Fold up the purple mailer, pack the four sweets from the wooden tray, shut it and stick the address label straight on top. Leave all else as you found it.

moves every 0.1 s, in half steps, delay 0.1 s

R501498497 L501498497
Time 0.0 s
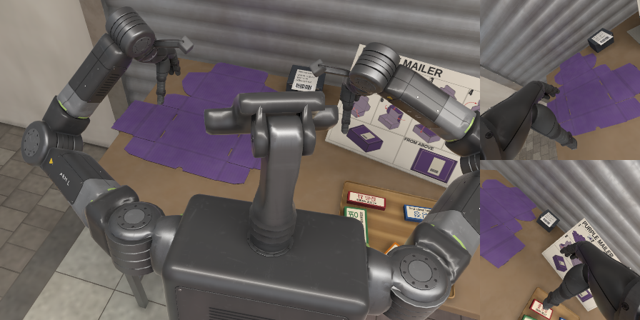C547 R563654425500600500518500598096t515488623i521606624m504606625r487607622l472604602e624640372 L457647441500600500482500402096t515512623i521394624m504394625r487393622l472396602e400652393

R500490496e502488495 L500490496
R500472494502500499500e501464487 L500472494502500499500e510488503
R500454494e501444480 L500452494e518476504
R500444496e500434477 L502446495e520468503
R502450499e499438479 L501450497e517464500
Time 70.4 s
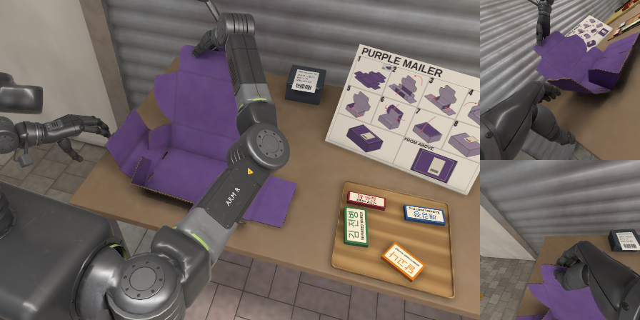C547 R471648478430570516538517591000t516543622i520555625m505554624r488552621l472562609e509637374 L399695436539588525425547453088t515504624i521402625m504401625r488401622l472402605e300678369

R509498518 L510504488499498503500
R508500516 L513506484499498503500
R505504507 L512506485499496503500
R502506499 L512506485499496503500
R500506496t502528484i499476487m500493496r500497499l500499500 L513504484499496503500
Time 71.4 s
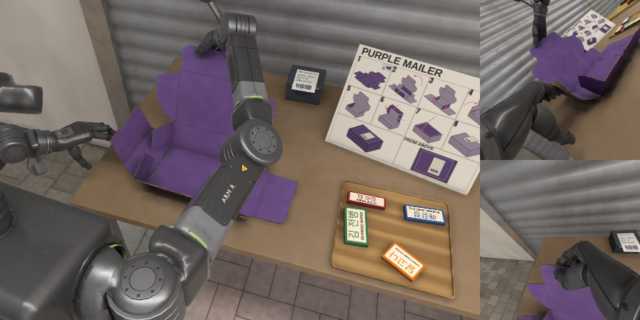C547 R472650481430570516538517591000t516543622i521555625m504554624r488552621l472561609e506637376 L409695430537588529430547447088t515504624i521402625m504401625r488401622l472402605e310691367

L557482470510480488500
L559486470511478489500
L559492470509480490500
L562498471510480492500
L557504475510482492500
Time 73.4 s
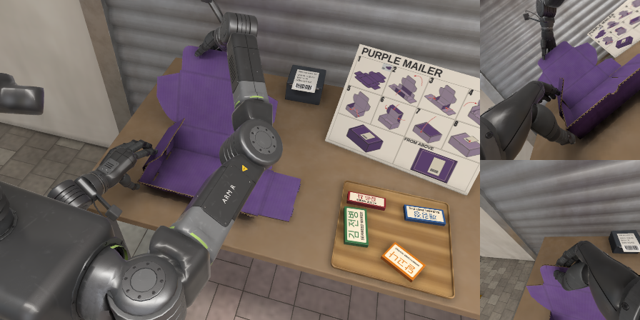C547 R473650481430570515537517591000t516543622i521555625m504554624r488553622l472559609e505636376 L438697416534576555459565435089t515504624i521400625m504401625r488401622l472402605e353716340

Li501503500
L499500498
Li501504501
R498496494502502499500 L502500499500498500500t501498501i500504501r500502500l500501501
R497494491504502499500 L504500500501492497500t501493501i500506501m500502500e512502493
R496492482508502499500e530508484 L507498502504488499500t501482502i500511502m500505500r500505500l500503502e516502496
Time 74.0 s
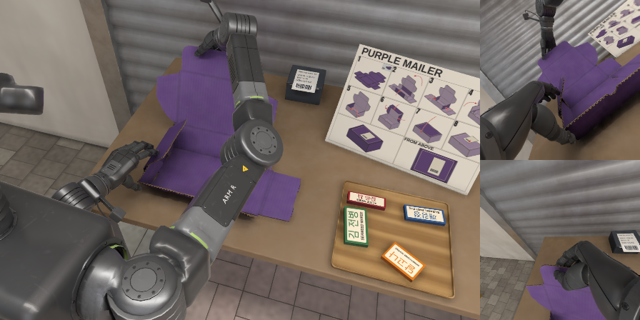C547 R472649480430570516538516591000t516543622i521555625m504554624r488553622l472559609e506637375 L439697417533576556462565435086t515502625i521401625m504402625r488402622l472402606e355717340

R494488477510502498500 L507496502t501469499i500518502m500509500e512502508
R490486467514502497500 L506492504500496500500t502458495i499524501m500511500r500503500l500503501e506500521
R485484461518502496500 L504492505498500501500t502467494e495500532
R483484455519500495500 L501492504500504500500t502471488i500526495m501519498r500505500l500504502e488496536
R483488453518500496500 L501496504500506500500t501483492i501524494m501522497r500510500l500509502e482496537
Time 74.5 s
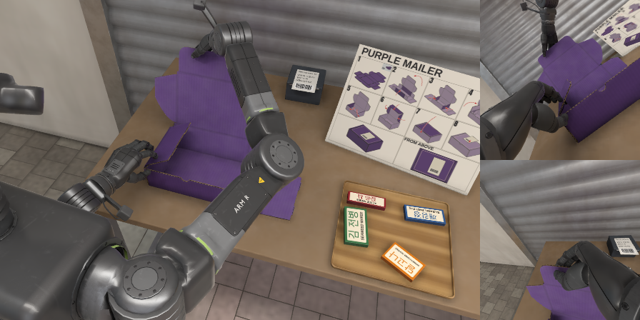C547 R470647473433570525538504592000t516543622i521554625m504554624r488553622l472559609e518641368 L440696418531575558464566434022t517459621i520425626m504418625r488408622l473406607e355716344

R483488453517502494500 L500496506500506500500t500493496i501516496m500515498l500508502e481496535
R483490453519502495500 L500496506500508500500t498516506i501497501m500498501r500504500l500503501
R483492453519500495500 L500498504502512499500t498527508i500491502r500508500l500507500
R483492455519500495500t502528485r500496498l501499500 L498498507502514499500t498535507i500482502m500488502r500503500l500502500
R483494455519502495500 L499498509504514499500t499517503i500493501m500498501r500508500l499506500
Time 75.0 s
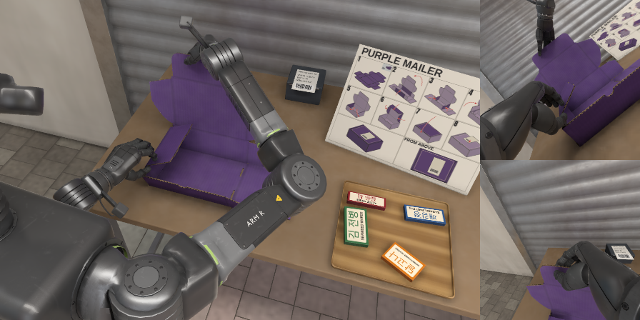C547 R467645462437569536538487592000t516543622i521554625m504554624r488553622l472559609e527646360 L441695419537574556459567438033t517473623i520427625m504424625r488420622l473418610e349715352

R483494453519502495500 L498498507504514499500t498516501i501491500m500496500r500499500l500499500
R484496457518500496500 L498502507502514499500t497511501i501497500m500499500r500500499l500501500
R486498463514500497500 L496502508502516499500t496512500i501496500r500498500
R490500474509500497500 L496502508502512499500t496510500i501499500
L496504506t495509500i501500500
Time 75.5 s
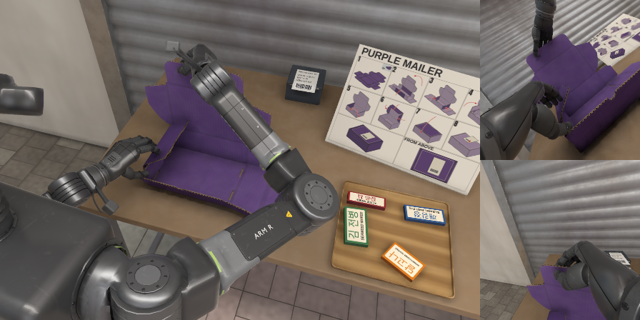C547 R464644452440566546538473589000t516543622i521555625m504554624r488553621l473558609e531650353 L441694420544573553453569444050t518485625i521418626m504421625r488420622l473419610e342712358

Li501501500
R498498501 Lt494507500i501502500
Lt494506499
Lt493506499i501503500
hold
R496500501 Lt493505499i500503500
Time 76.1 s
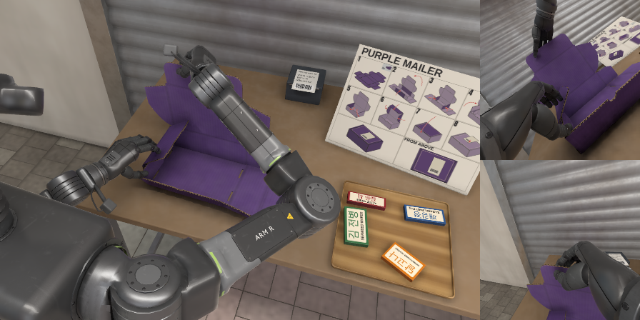C547 R464644452440566546538472588000t516543622i521555625m504554624r488552621l473558609e531651353 L441694420544572553453569445051t516487624i521419625m504421625r488420622l473419610e342712359

R495500504 Li500503500
Li500504499
R494500502
Lt494504500i501504500
Li501504500
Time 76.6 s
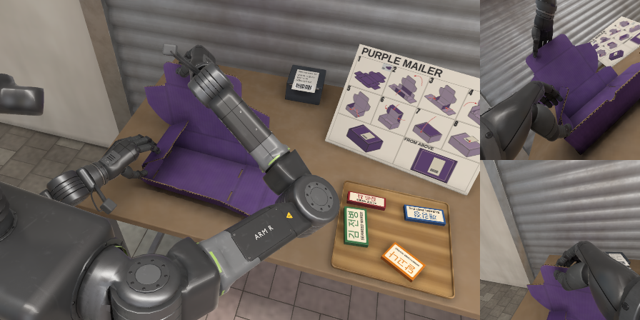C547 R463644453440566546538472588000t516543622i521555625m504554624r488552621l473558609e531651354 L441694420544572553453569444051t515487624i521420625m504421625r488420622l473419610e342712358

Ri499474485l500499500
Lm500499500l500499500
L498500501492500507500i501504500
L500492500481496518500
L501486497472496523500
R500498500 L503484497469496526500t497503499i501501500m500498500r500498500l500498500
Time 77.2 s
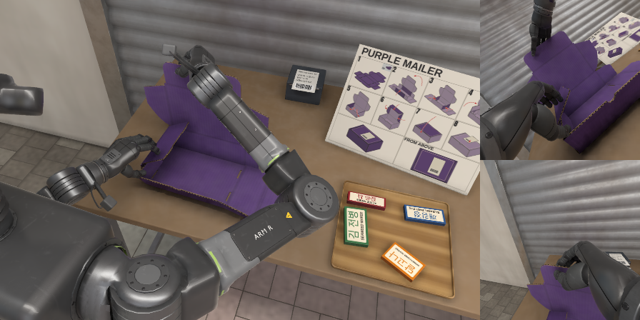C547 R463644453440566546537472589000t516543622i520555625m504554624r488552621l473557609e531651354 L441693420538579547450561438053t512489624i521422625m504420625r488420622l473418610e348712365

L500486496474496522500t499503499i501499500m500497500r500497500l500497500
L500492494484496514500t502501500i500498500
L497498493492496507500t503501500i500495500m500496500r500496500l500497500
L497500493495498504500t504498501m500499500r500499500l500499500
L497500493497496503500t503502501i500493500m500495500r500495500l500496499
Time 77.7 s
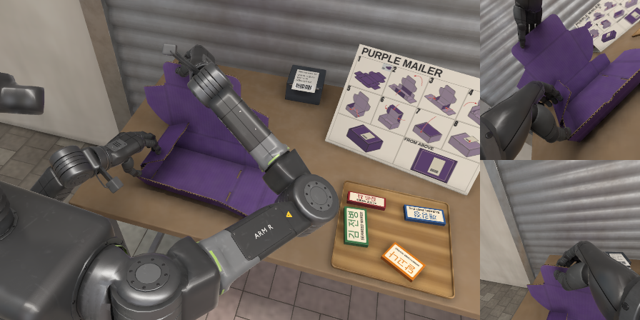C547 R463644453440566546537473589000t516543622i520555625m504554624r488552621l473557609e531651354 L440692419526590535446543428060t513492624i522418625m504416625r488416622l472414610e357711372

L498500494t502499500i500496500m500499500r500499500l500498500
L497500493498496501500t501505500i500491500m500494500r500494500l500496499
L497500493498496501500t500501500i500496500m500499500r500498500l500499500
L497500493498496501500t500507500i500491500m500494500r500494500l500495498
L497502493499496503500t500502500i500497500m500499500r500499500l500497499
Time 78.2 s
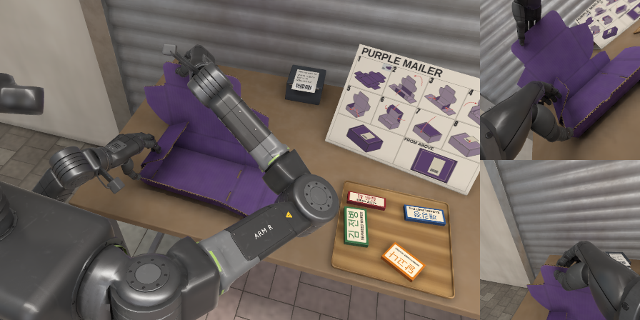C547 R463644453440566546537473589000t516543622i520555625m504554624r488552621l473557609e531651354 L440692417524591534448542425069t515494624i521408625m504412625r488411622l473411609e359711371

L497502493499496503500t500507500i500493500m500494500r500494499l500494498
L497500493496496501500t500503500i500498500m500497500r500497499l500497499
L497502493498496501500t500507500i501494499m500493500r500493500l499494497
L497502493502494499500
L499506492509494495500
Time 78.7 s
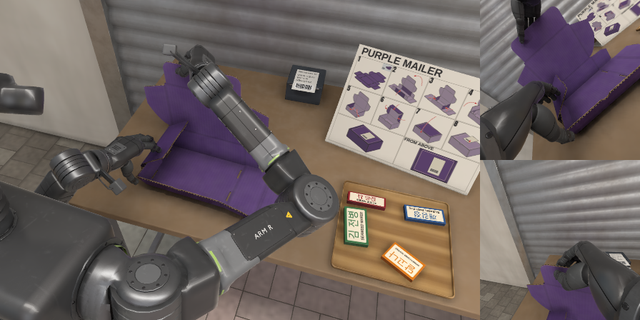C547 R463644453440566546537473589000t516543622i520555625m504554624r488552621l473557609e531651354 L439693416521592534450540423087t515503625i521399625m504404626r488403622l473405607e360712369

L500508494514492491500
L501512497521492488500i500501501e463508465
L504514499527492486500t500499500i500503501m500501500l500499500e457506458
L504516499530494484500i500504501m500500499r500503500e455506453
R499498496 L504516500530494484500t500488502i500509502m500503500r500505500l500501500e460506451
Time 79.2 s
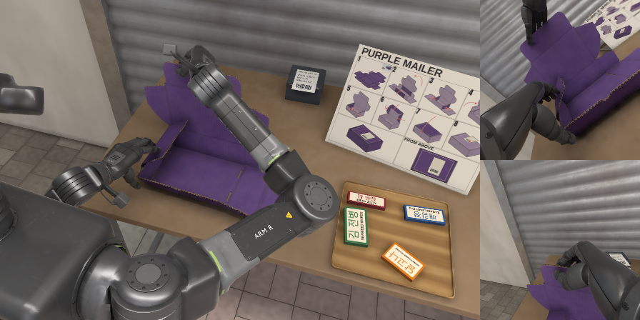C547 R463644453440566546537473589000t516543622i520555625m504554624r488552621l473557609e531651354 L440695416527583549460556428089t515504625i521398625m504402625r488402622l473404607e352714360

R498498494502500499500 L505512502527494486500t501476501i500515502m500506500r500505500
R497498491504500499500 L506508504523494487500t501465498i500522502m500510500l500501501
R495500491504500500500 L503504503516498492500r500502500l500501501
R494500489504500500500 L503502503511500494500t501491499i500509500m500503500
R495500491504500499500t502527486r501498499l500499500e506500493 L501498504507502497500t500493497i500515497m500514499r500506500l500505502
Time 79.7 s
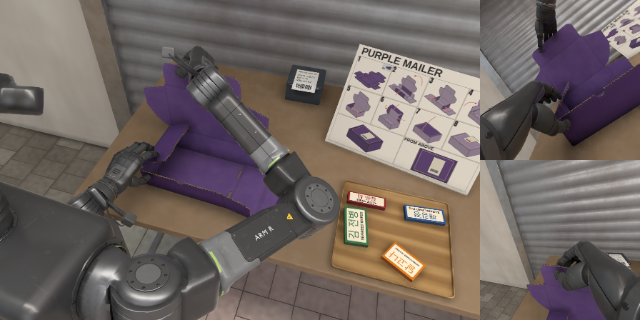C547 R463644451440565547537470588000t516543622i520555625m504554624r488552621l473557609e531652353 L441697417532569565469573439043t516472624i521416627m504412625r488407622l473406607e348715352

R497500491504500499500 L502498506506504498500t500501498i500512497m500512499r500511500l500511502
R497500491506500498500 L500498506506506498500t499502499i500509498m500511499r500515500l500515501
R497500491 L498498507505506496500r500516500l500516500
R495500493 Lm500503501
L499500503502502499500i501502501r500506500
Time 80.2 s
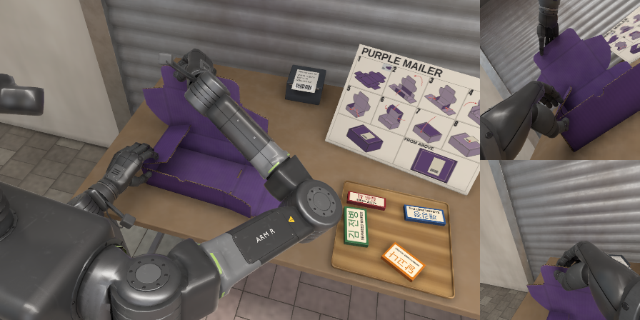C547 R462644449441564549537467587000t516543622i520555625m504554624r488552621l473556609e532652351 L441696419537564567469576444034t516475623i520425625m504426624r488426622l473425609e345714353

R497500499 Lt499501501r500503500
Lt499502501l500501500
Lt499503501i500501500
Rr500499500l500499500 L500500500500504500500m500499500
L500504500504512499500t500502500
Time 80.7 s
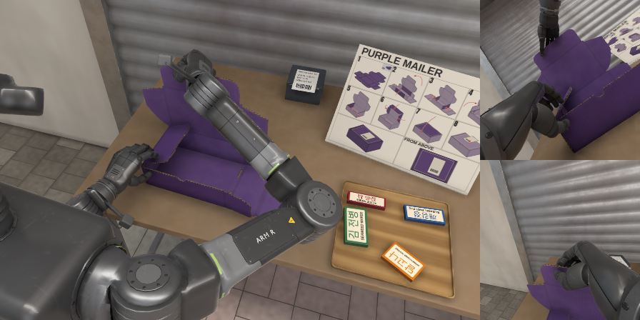C547 R462644449441564549537467587000t516543622i520555624m504554624r488553621l473556609e532652351 L441696419537564567469577444037t515478624i521425626m504427625r488431622l473428609e344714354

L499506503504520499500i500501500
Rr500497499l500499500 L500510504504522505500
L501512504506520511500t500501500
L503514503506518515500
L501516504507514519500
